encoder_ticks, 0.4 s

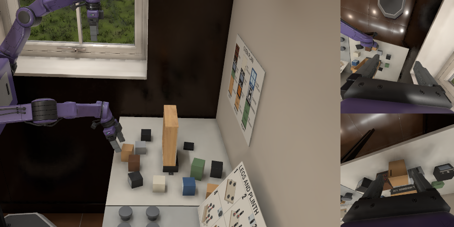R joints 99 5 57 69 -75 -67 99, 633 -29 84, 38 -8 -92, 21 98 0, 76. L joints 153 3 18 45 44 -142 67, 525 201 565, 0 0 -100, 0 100 0, 94. Torso joints 830. Base. Camera 660 -1363 1069, 14 85 -51, 99 -13 5
3173,2109,2692,2833,1195,1281,3175,76,3790,2086,2258,2556,2548,428,2808,94,830,0,0,2048

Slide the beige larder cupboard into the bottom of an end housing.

3135,2089,2677,2777,1181,1313,3146,76,3792,2086,2258,2559,2547,430,2807,94,830,0,0,2048
